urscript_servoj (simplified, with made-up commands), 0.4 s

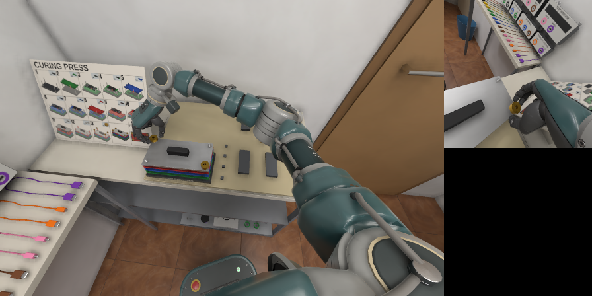R joints 71 17 -67 74 93 -75 -48, 564 88 110, 1 -1 -100, -14 99 -1, 30, tips 15 24 124, 24 69 125, 6 69 125, -10 39 64, -21 38 58. Torso joints 606. Base. Head -17 53. Camera 125 -24 568, 57 -17 -80, -29 -96 0
servoj([1.2363, 0.2889, -1.1633, 1.2894, 1.6188, -1.3163, -0.8337])
rq_move(176)
set_thumb([0.015, 0.024, 0.124])
set_index([0.024, 0.069, 0.125])
set_middle([0.006, 0.069, 0.125])
set_ring([-0.010, 0.039, 0.064])
set_little([-0.021, 0.038, 0.058])
set_torso([0.606])
set_base([0.000, 0.000, 0.0000])
set_head([-0.2986, 0.9309])

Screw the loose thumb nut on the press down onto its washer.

servoj([1.3784, -0.0420, -1.2543, 0.6763, 1.7904, -1.8231, -1.8404])
rq_move(199)
set_thumb([0.015, 0.029, 0.124])
set_index([0.023, 0.066, 0.125])
set_middle([0.006, 0.067, 0.125])
set_ring([-0.010, 0.040, 0.066])
set_little([-0.021, 0.039, 0.060])
set_torso([0.608])
set_base([0.000, 0.000, -0.0001])
set_head([-0.2973, 0.9308])
